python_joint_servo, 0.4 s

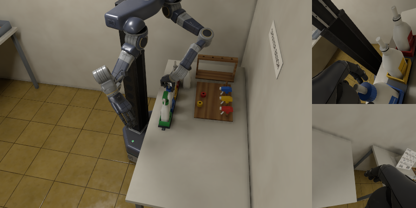R joints 98 53 -25 93 57 -108 -28, 262 -601 412, 0 0 -100, 97 -25 0, 96, tips 15 -12 123, 21 106 124, 4 106 125, -13 107 122, -28 104 102. L joints -19 70 -100 68 109 -88 -114, 231 -103 197, 0 0 -100, 94 -34 0, 47, tips 14 -16 124, 24 -78 125, 6 -78 126, -10 -40 64, -22 -39 59. Torso joints 699. Base. Camera 821 -1241 1331, -37 60 -71, 87 50 -3
right.servo_j([1.713, 0.920, -0.441, 1.628, 0.990, -1.888, -0.491])
right.gripper.move(0.096)
right.move_thumb(0.015, -0.012, 0.123)
right.move_index(0.021, 0.106, 0.124)
right.move_middle(0.004, 0.106, 0.125)
right.move_ring(-0.013, 0.107, 0.122)
right.move_little(-0.028, 0.104, 0.102)
left.servo_j([-0.331, 1.230, -1.743, 1.192, 1.910, -1.538, -1.998])
left.gripper.move(0.047)
left.move_thumb(0.014, -0.016, 0.124)
left.move_index(0.024, -0.078, 0.125)
left.move_middle(0.006, -0.078, 0.126)
left.move_ring(-0.010, -0.040, 0.064)
left.move_little(-0.022, -0.039, 0.059)
torso.move(0.699)
base.move(0.000, 0.000, 0.000)

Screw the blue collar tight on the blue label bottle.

right.servo_j([1.713, 0.921, -0.441, 1.625, 0.991, -1.888, -0.492])
left.servo_j([0.012, 1.166, -1.788, 1.502, 1.807, -1.098, -1.307])
left.move_thumb(0.015, -0.015, 0.124)
left.move_ring(-0.010, -0.040, 0.065)
left.move_little(-0.021, -0.039, 0.059)
